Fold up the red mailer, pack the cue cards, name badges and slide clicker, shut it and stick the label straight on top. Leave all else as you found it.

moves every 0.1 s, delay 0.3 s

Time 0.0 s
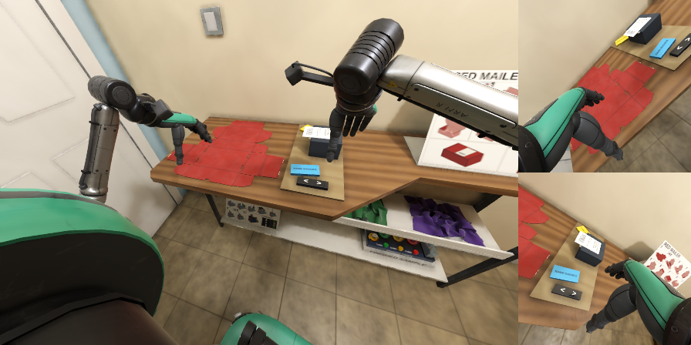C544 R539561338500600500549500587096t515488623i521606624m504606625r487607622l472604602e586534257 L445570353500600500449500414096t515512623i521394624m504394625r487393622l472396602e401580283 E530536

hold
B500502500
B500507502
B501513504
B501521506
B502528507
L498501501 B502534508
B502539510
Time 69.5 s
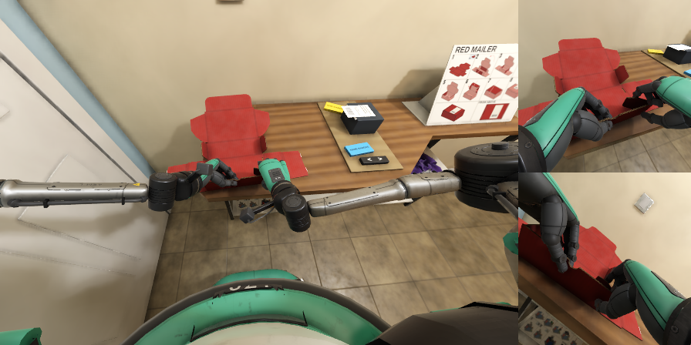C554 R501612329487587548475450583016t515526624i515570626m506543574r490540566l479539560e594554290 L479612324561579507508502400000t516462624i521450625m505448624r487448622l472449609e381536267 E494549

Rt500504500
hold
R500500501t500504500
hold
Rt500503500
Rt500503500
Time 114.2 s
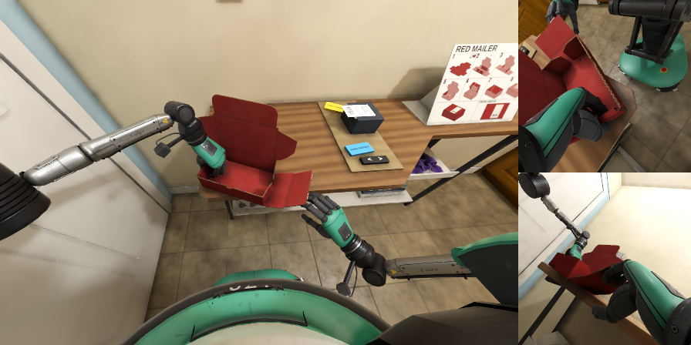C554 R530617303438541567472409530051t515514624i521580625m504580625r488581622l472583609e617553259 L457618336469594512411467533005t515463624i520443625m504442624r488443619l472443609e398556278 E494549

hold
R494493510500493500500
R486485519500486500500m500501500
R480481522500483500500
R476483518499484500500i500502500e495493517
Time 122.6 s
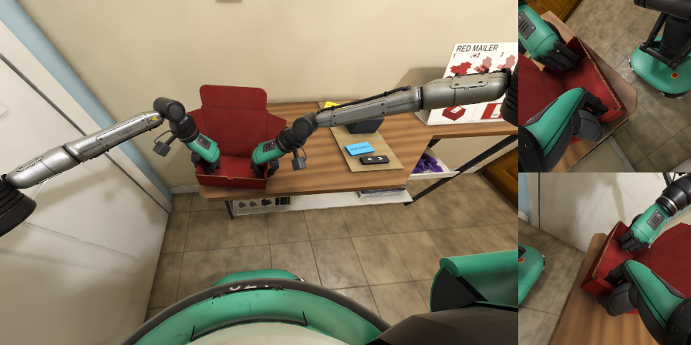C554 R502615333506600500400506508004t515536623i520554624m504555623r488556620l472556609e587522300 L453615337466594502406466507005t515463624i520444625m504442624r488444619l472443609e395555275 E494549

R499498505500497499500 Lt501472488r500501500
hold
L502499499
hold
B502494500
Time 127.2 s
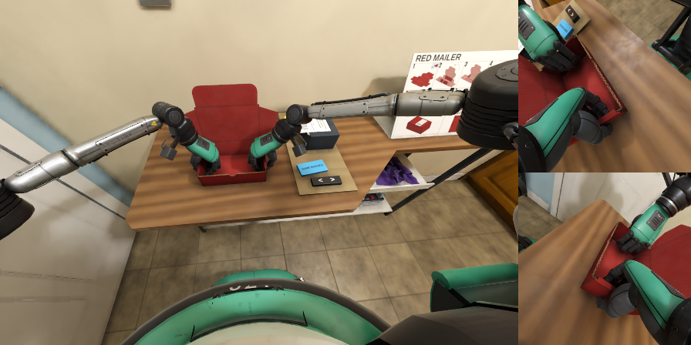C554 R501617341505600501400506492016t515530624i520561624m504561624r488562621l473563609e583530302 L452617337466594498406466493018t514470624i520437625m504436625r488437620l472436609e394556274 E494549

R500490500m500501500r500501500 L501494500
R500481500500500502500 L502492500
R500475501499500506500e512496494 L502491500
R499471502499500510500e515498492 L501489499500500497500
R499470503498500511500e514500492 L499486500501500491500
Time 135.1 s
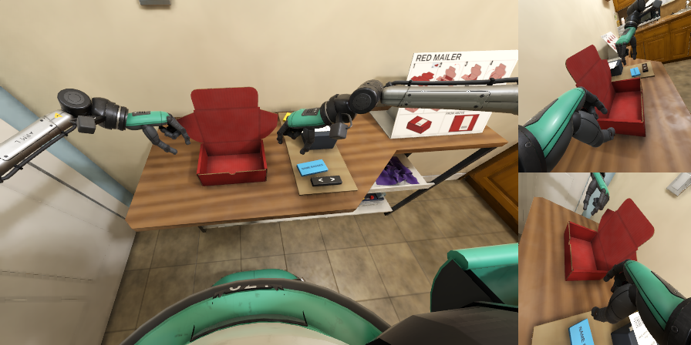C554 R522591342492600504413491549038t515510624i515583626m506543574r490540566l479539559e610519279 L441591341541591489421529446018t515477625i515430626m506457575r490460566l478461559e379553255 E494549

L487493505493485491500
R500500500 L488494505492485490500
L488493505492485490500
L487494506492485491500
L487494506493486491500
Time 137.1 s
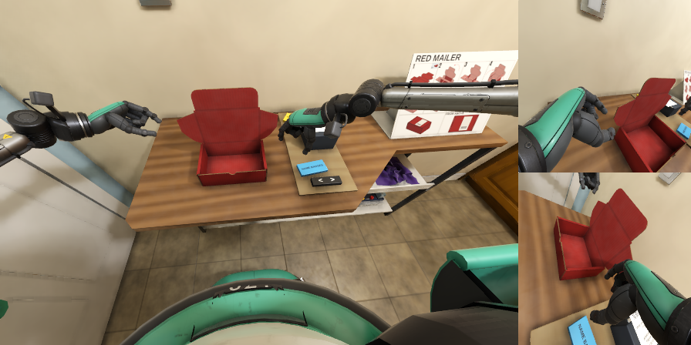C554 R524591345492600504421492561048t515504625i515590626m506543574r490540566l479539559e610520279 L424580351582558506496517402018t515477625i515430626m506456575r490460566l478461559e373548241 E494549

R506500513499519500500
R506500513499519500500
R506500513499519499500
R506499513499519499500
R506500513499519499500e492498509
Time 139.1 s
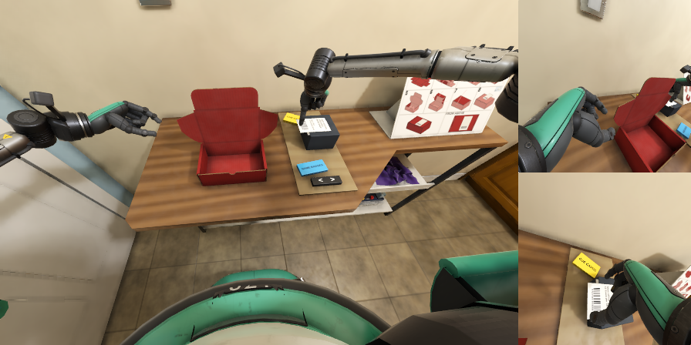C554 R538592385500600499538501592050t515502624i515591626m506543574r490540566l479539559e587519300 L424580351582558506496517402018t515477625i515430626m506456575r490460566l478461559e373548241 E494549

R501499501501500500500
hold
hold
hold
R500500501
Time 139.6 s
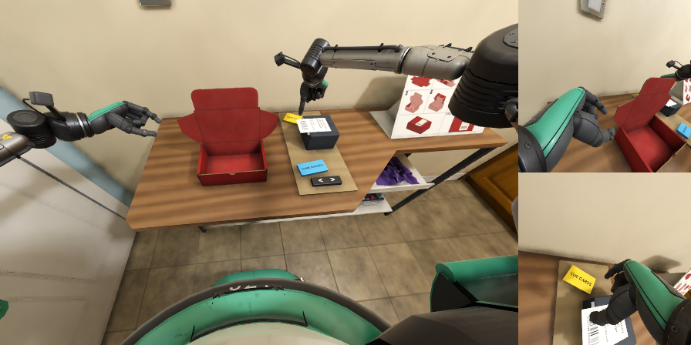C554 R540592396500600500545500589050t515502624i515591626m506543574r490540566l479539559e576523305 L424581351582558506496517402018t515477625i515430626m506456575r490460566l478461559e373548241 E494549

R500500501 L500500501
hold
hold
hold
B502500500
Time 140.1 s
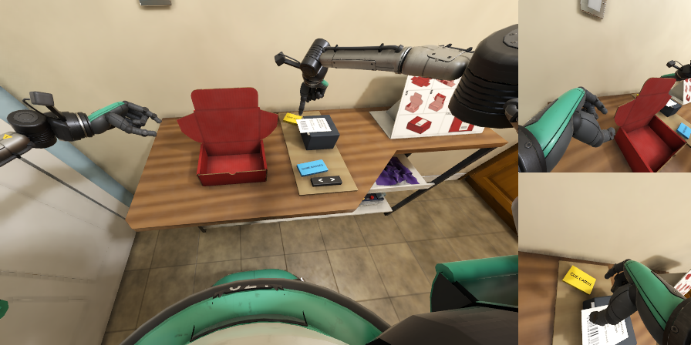C554 R540592396500600500545500589050t515502624i515591626m506543574r490540566l479539559e576523305 L424581351582558506496517402018t515477625i515430626m506456575r490460566l478461559e373548241 E494549

B508500500
B517500500
B525500500
B530500499
B530500499
B526500500
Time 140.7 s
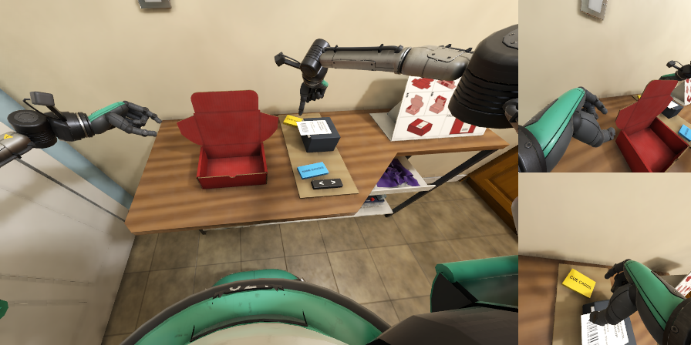C554 R540592397500600500545500589050t515502624i515591626m506543574r490540566l479539559e576523305 L424580351581558507496518402018t515477625i515430626m506456575r490460566l478461559e373548241 E494549

B519500500
B509500500
hold
hold
hold
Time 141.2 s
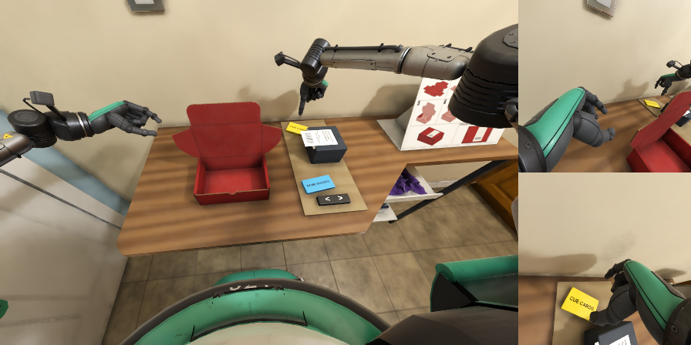C554 R540593396500600499545501589050t515502624i515591626m506543574r490540566l479539559e576523304 L424581351582558506496517402018t515477625i515430626m506456575r490460566l478461559e373548240 E494549

hold
hold
R496516498500498500500
R493530494500497500500
R494539495500497500500
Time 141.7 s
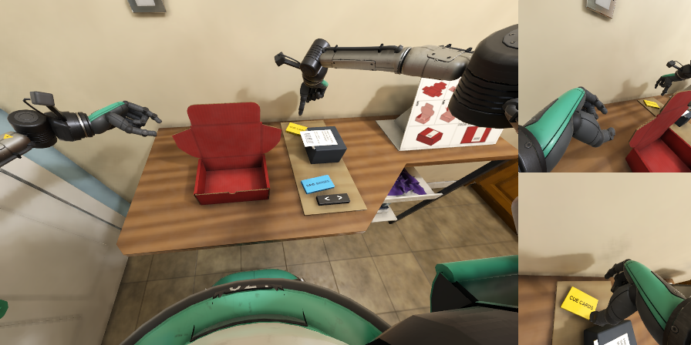C554 R540592396500600500545500589050t515502624i515591626m506543574r490540566l479539559e576523305 L424581351582558506496517402018t515477625i515430626m506456575r490460566l478461559e373548241 E494549

R498539498
R500536500e491516503
R500530500
R500522500
R500516499
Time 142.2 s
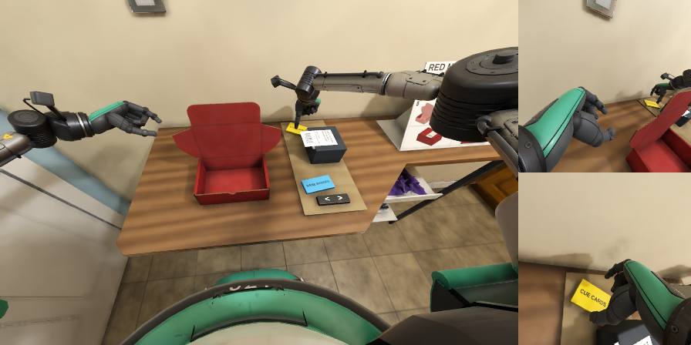C554 R538609395500600500542501591050t515502624i515591626m506543574r490540566l479539559e574530306 L424581351582558506496517402018t515477625i515430626m506456575r490460566l478461559e373548241 E494549

R500509500
hold
R500500500
hold
hold
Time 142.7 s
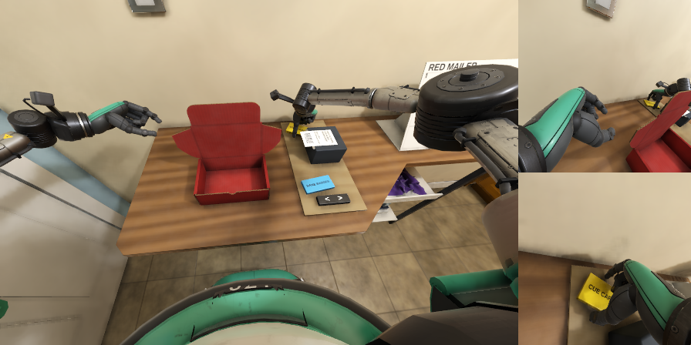C554 R538618395500600500542500591050t515502624i515591626m506543574r490540566l479539559e571535306 L424581351582558506496517402018t515477625i515430626m506456575r490460566l478461559e373548241 E494549

hold
R500499499 L500499499
R501499498
R501499499 L500499499
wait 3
Rt500504500i500496500
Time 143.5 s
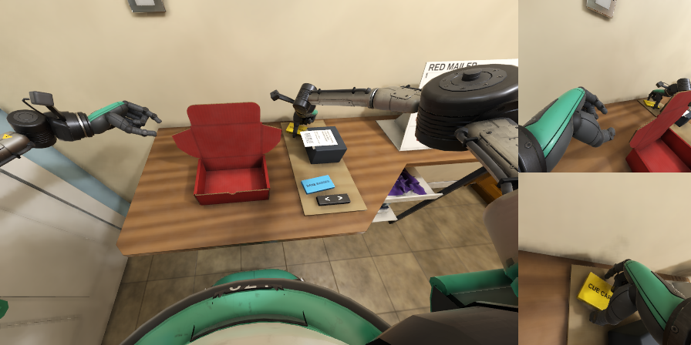C554 R538618395500600500542500591050t515502624i515591626m506543574r490540566l479539559e572535306 L424580351582558506496517402018t515477625i515430626m506456575r490460566l478461559e373548241 E494549

hold
Rt500504500i500496500
Rt500504500i500496500
Rt500504500i500495500
Rt500504500
Rt500504500i500495500
Ri500495500
Rt500504500i500495500
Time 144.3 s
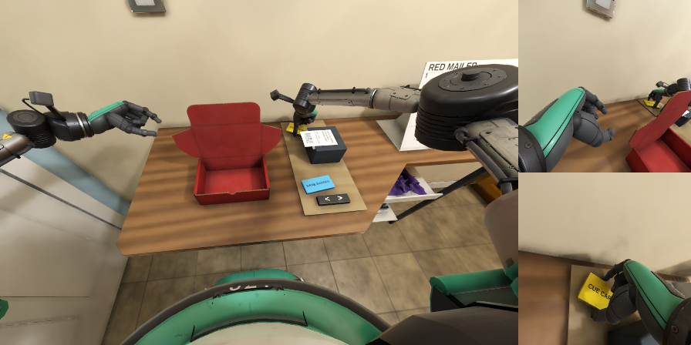C554 R538618395500600500542500591040t515508624i515584626m506543574r490540566l479539559e572535306 L424580351582558506496517402018t515477625i515430626m506456575r490460566l478461559e373548241 E494549

Rt500503500i500497500r500500499
Rt501507499i501493499m500500497r500500498l500500498
Rt501511499i501489499r500500497l501500497
Rm500500497r500500497
Rt500513499i500488499m500500497r500500497l501501497
Rm500500497r500500497
Rm500500497r500500497l500500498
Rt501513499m500500497r500500497l500500498
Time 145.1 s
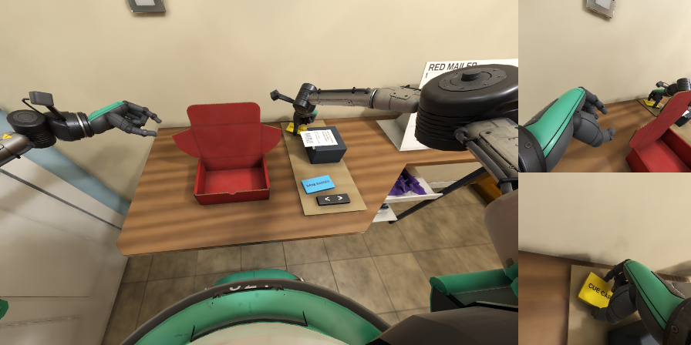C554 R538618395500600500542500591035t515511624i516580625m506543571r490540563l479539557e572535306 L424580351582558506496517402018t515477625i515430626m506456575r490460566l478461559e373548241 E494549

hold
Rm500500497r500501497l500501498
hold
hold
R500489500m500501498r499501499l500501499
R500477500
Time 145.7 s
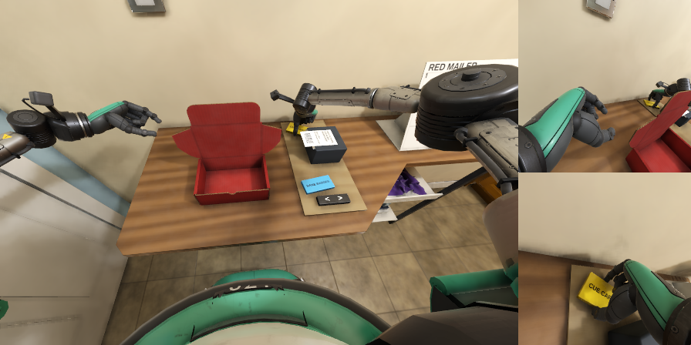C554 R538618395500600500542500591035t515512624i515580625m506543566r491540558l479540553e572535306 L424580351582558506496517402018t515477625i515430626m506456575r490460566l478461559e373548241 E494549

R500464500
R500456499t500512499m500501499r500502499e509476498
R500451499e509474497
R499454500e506478497
R500472500
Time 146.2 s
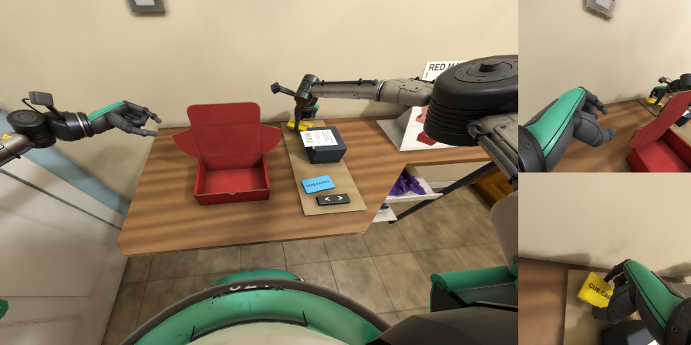C554 R538610395500600500542500591035t515512624i514580625m506544563r490541557l478542551e574531305 L424580351582558506496517402018t515477625i515430626m506456575r490460566l478461559e373548241 E494549

R500489500
hold
R500500500
hold
hold
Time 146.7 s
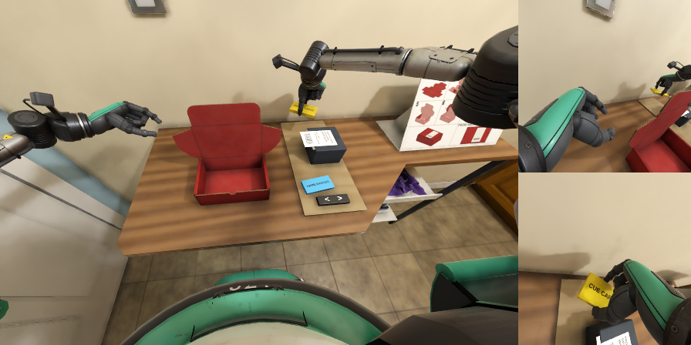C554 R538592395500600500542500591036t515512624i514580625m506545563r490543556l478542551e577523305 L424581351582558506496517402018t515477625i515430626m506456575r490460566l478461559e373548241 E494549

B495500500
B483500500
B468500500
B459500500
B461500500
B474500500
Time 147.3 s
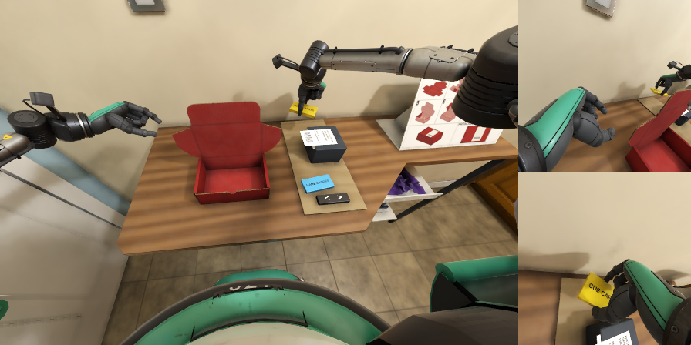C555 R539593394500600499542501591036t515512624i514580625m506545563r490543556l478542551e577523303 L424581350582558506496517401018t515477625i515430626m506456575r490460566l478461559e373548239 E494549

hold
hold
hold
hold
hold
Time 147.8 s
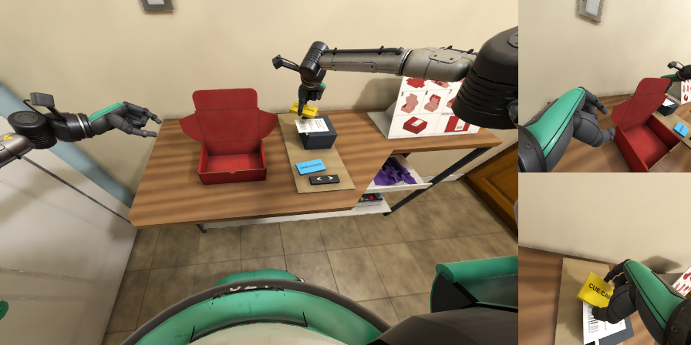C553 R538591396500600501542499591036t515512624i514580625m506545563r490543556l478542551e577523308 L423579352581558507496518402018t515477625i515430626m506456575r490460566l478461559e372548244 E494549

hold
hold
hold
hold
hold
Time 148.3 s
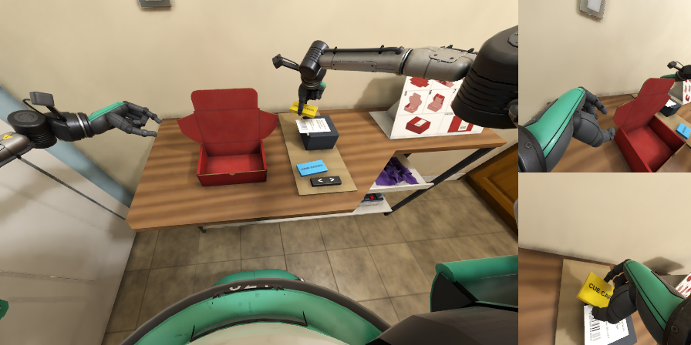C554 R538592395500600500542500591036t515512624i514580625m506545563r490543556l478542551e577523305 L424580351582558507496517402018t515477625i515430626m506456575r490460566l478461559e373548242 E494549

R497498478500496500500
R494498457500491500500
R494498447500489500500e539489479
R492498447500489500500e533491480
R488500449500489500500e527494482
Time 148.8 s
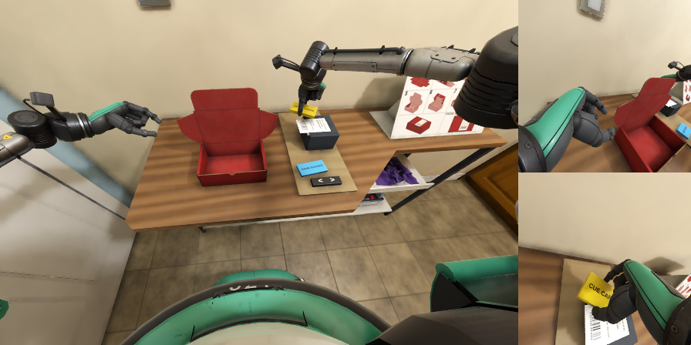C554 R538593392500600500540500592036t515512624i514580625m506545563r490543556l478542551e580522303 L424581351582558506496517402018t515477625i515430626m506456575r490460566l478461559e373548240 E494549

R484502450500488500500e521497485
R481504451499488500500e516498488
R478504453499488500500e510499492
R470504461499489500500e499500501
R461504470499490500500e485500511
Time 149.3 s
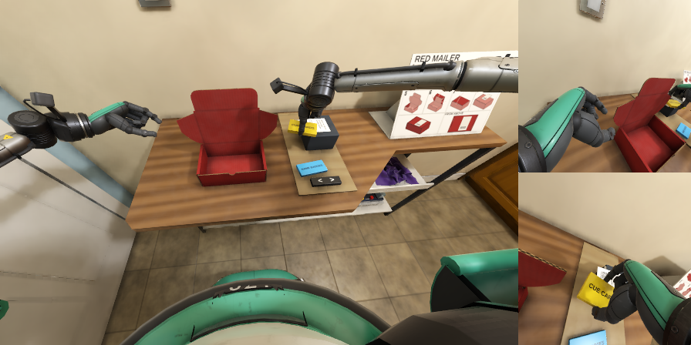C554 R533593365500600501521499598036t514512624i514580625m506545563r490543556l478542551e595519294 L424581351582557506496517402018t515477625i515430626m506456575r490460566l478461559e373548241 E494549

R453504482499491500500e475499518
R449502491500492500500e467498521
R448504494500493500500e460501522
R447503495500493500500t499512499i502487499e459504520
R448505497500495501500e459504517
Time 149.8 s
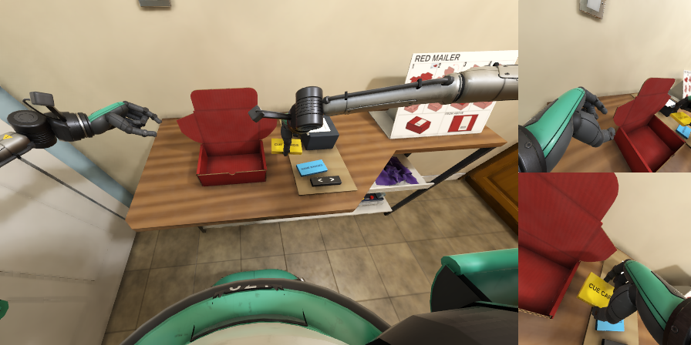C554 R515595347500600501502499600036t514512624i514580625m506545563r490543556l478542551e592518296 L424580351582558506496517402018t515477625i515430626m506456575r490460566l478461559e373548241 E494549

R449509498500496501500e456508515
R450510500e455510512
R453514501e455513509
R470519501e468514505
R488526500t502512499i501488498e485515502
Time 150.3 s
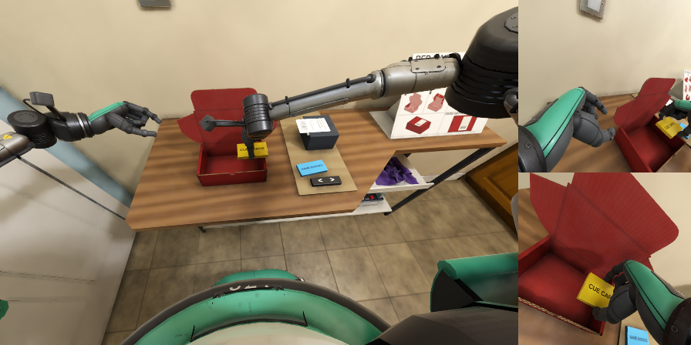C554 R488598345500600500491500600036t513512624i516580626m506545563r490543556l478542551e570520306 L424581351581558506496517402018t515477625i515430626m506456575r490460566l478461559e373548241 E494549

R499529500e493516501
R500528500
R500523500500500500500
R500516500
R500513500
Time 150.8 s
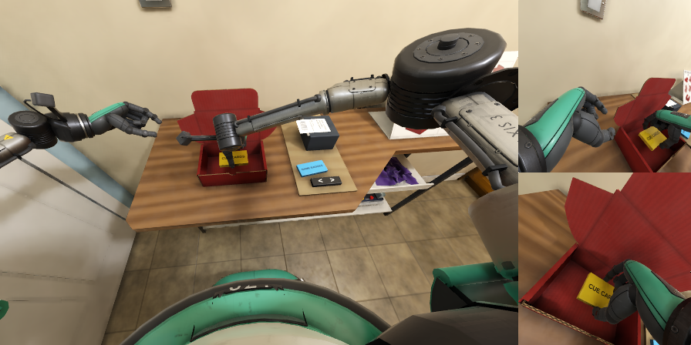C554 R475609346500600500490500600036t514512624i516579625m506545563r490543556l478542551e556528309 L424581351582558506496517402018t515477625i515430626m506456575r490460566l478461559e373548241 E494549

R501511499
R501507500
hold
hold
hold
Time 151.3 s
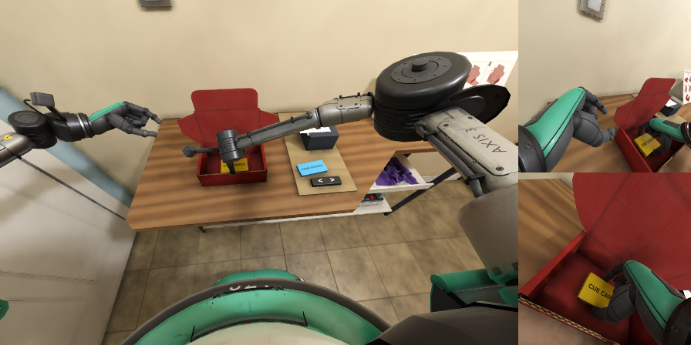C554 R474618346500600500490500600036t514512624i516579625m506545563r490543556l478542551e554533309 L424581351582558506496517402018t515477625i515430626m506456575r490460566l478461559e373548241 E494549

Rt501506500i500494500
Rt499500500i500499500
Rt500499500i500501500
Rt500498500i500501500
Rt500498500i500502500
Rt500497500i500503500
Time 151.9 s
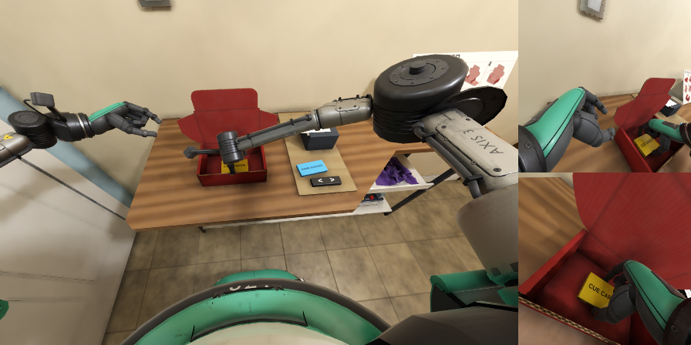C554 R475619346500600500490500600037t514511624i515580626m506545563r490543556l478542551e554534309 L424581351582558506496517402018t515477625i515430626m506456575r490460566l478461559e373548241 E494549

Rt500493500i500509500m500499504r500499504l500499501
Rt501495500m500498507l501498505
Rm500498507r500498507l500499504
Rm500500506l500499503
R500494499m500500505r500500503l500500502
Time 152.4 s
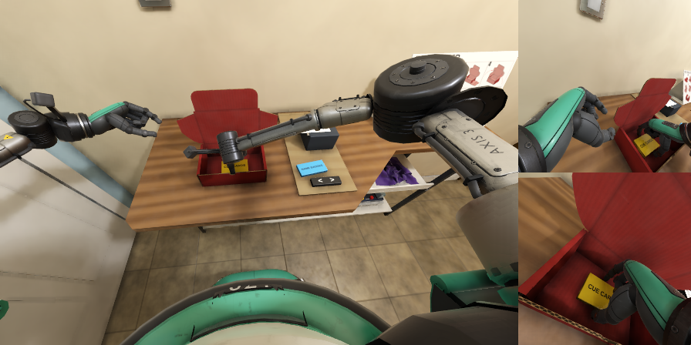C554 R475619346500600500490500600046t514505624i515587626m506544565r490542558l478541552e554534309 L424581351582558506496517402018t515477625i515430626m506456575r490460566l478461559e373548241 E494549

R500484499r500500502e501489501
R502471499r500500502l500500502e508481500
R505459497e514475499
R515456496l500500502e524473497
R529465497r500499501e532479495
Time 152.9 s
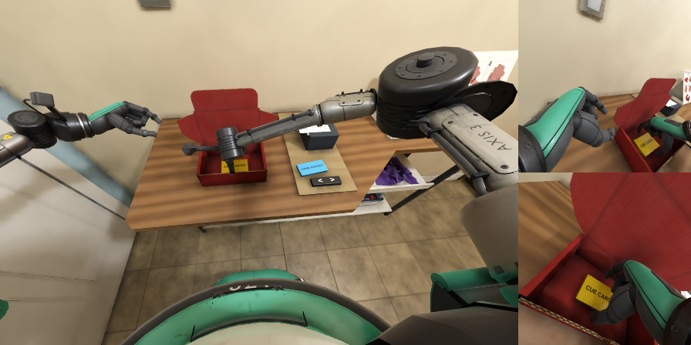C554 R475615345500600500491500600048t515503624i515590626m506543574r490541564l478540557e554532309 L424581351582558506496517402018t515477625i515430626m506456575r490460566l478461559e373548241 E494549

R541475500l501500501e542483491
R547484501e545489488
R549490502l501499501e548491484
R551496502499499500500e546496481
R551496503500498500500e546497477
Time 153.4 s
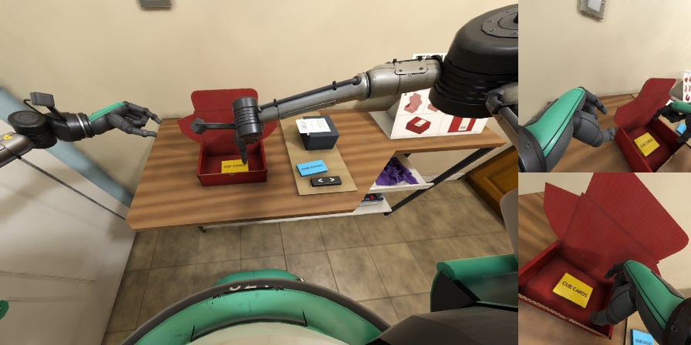C554 R488597345500600501490499600048t515503624i515590626m506543574r490540566l478540559e568521307 L424581351582557506496517402018t515477625i515430626m506456575r490460566l478461559e373548241 E494549

R551498503500497499500e545500474
R551498503500497499500e543502471
R551498502500497500500e540501468
R551500500499496500500e539504464
R550501499499495500500e536506462
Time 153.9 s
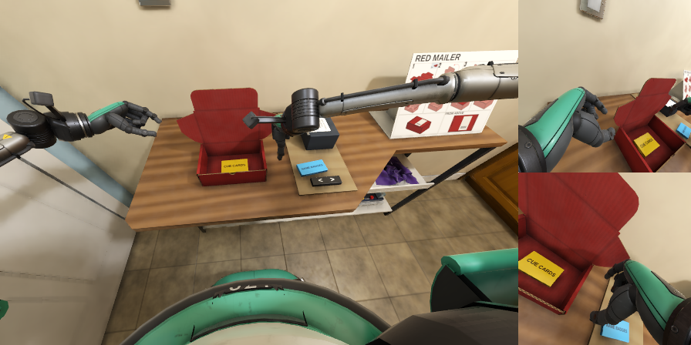C554 R512595346500600501488499599048t515503624i515590626m506543574r490540566l479539560e593518296 L424580351582557506496517402018t515477625i515430626m506456575r490460566l478461559e373548241 E494549

R551502498500494500500
R551503497500493500500e530516457
R540502498500495499500e522515465
R520501500500497499500
hold
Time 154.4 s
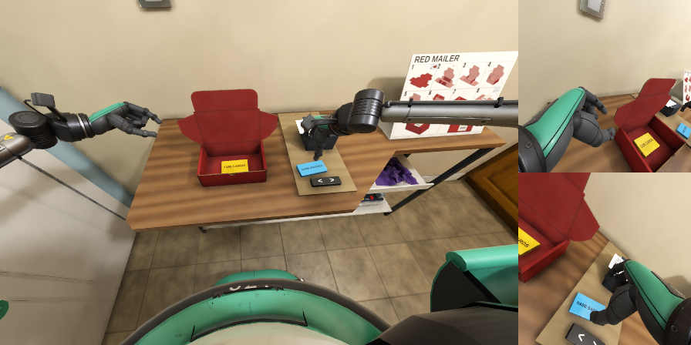C554 R541595346499600500478500598048t515503624i515590626m506543574r490540566l479539560e612521277 L424581351582558506496517402018t515477625i515430626m506456575r490460566l478461559e373548241 E494549

R499500500
hold
hold
R504515501t500502500i499498500
R506529502t501503500i500497500
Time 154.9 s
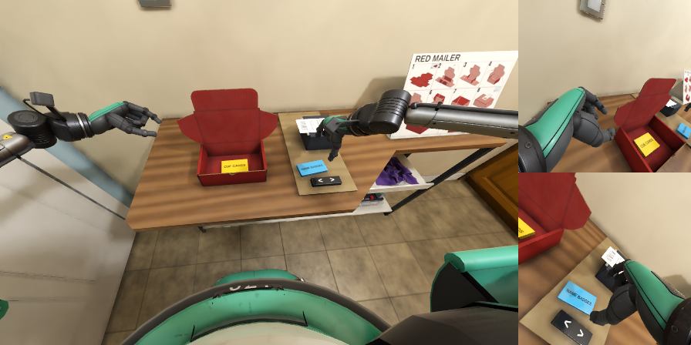C554 R549596345500600500474500597048t515503624i515590626m506543574r490540566l479539560e618525268 L424581351582558506496517402018t515477625i515430626m506456575r490460566l478461559e373548241 E494549

R504533502t500508500i500493500m500500498r500501498l500501498
R501529501t500501500i501500500m500500501r500501500l500501500
R500526500t500505500i500495500m500501500r500500499l500500499
R500525499t500498500i500502500m500500501r500500501l500499501
R500521500
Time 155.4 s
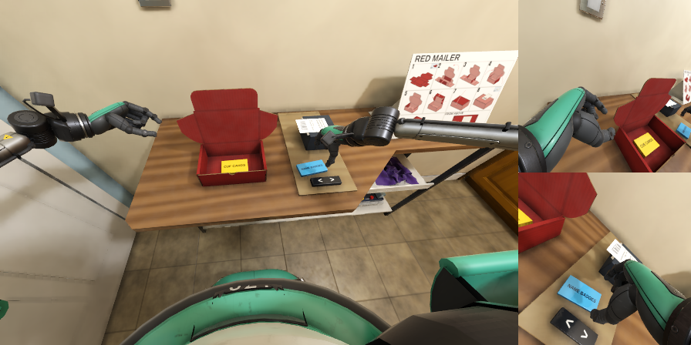C554 R550606346500600500474500597041t515508624i515586626m506543573r490540565l479539559e617527269 L424581351582558506496517402018t515477625i515430626m506456575r490460566l478461559e373548241 E494549

R501517500l500500501
R500509500
hold
hold
hold
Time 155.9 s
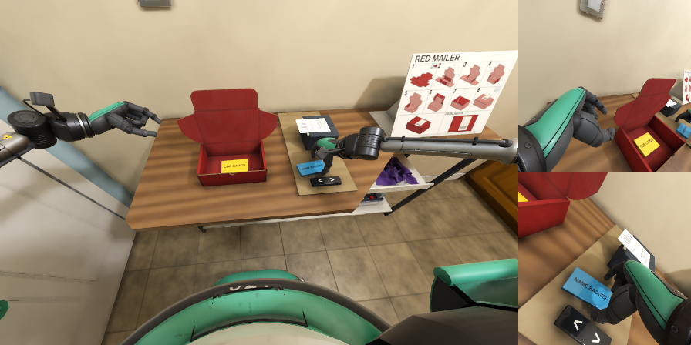C554 R550618346500600500475500597043t515507624i515587626m506543574r490540566l479539560e615530273 L424581351582558506496517402018t515477625i515430626m506456575r490460566l478461559e373548241 E494549

Rt500505500i500496500
hold
Ri500496500
Rt500504500i500496500
Ri500495500
Rt500503500
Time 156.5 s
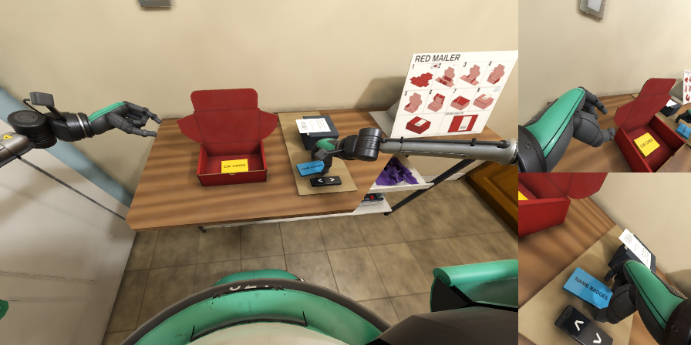C554 R550618346500600500475500597038t515511624i515584626m506543574r490540566l479539560e615531273 L424581351582558506496517402018t515477625i515430626m506456575r490460566l478461559e373548241 E494549

Rt500503500i499495500
Rt500504500i499495500
Rt500504500i500495500
Rt501503500
Rt501509499i502491499m500500498r500500498l500500498
